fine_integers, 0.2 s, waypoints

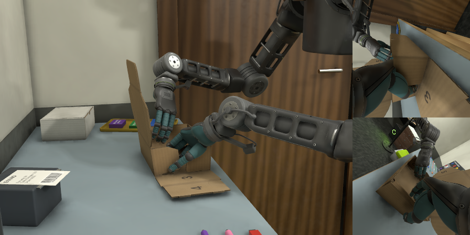R 490 -57 52, 33 7 -94, -29 96 -3, 50, tips 15 18 124, 21 83 125, 5 83 125, -12 80 121. L 440 134 22, 70 24 -67, -31 95 1, 0, tips 15 -41 123, 24 -53 124, 4 -53 124, -12 -53 122. Base. Camera 366 1053 349, 6 -97 -21, -100 -6 -2
48966,-5732,5196,-4251,27699,283,4978,1536,1815,12431,2071,8265,12529,451,8321,12508,-1243,8016,12148,43995,13420,2178,-3506,22872,1745,0,1517,-4104,12293,2387,-5281,12443,372,-5305,12366,-1179,-5264,12165,0,0,0

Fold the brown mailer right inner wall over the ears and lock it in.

48795,-5720,4898,-4104,27670,-465,4253,1535,2202,12330,2070,7773,12528,451,7935,12508,-1243,7634,12148,43520,13868,804,-3435,22965,1976,0,1913,-7055,10725,1953,-3595,11606,433,-4626,12010,-1139,-4889,11992,-3,10,0
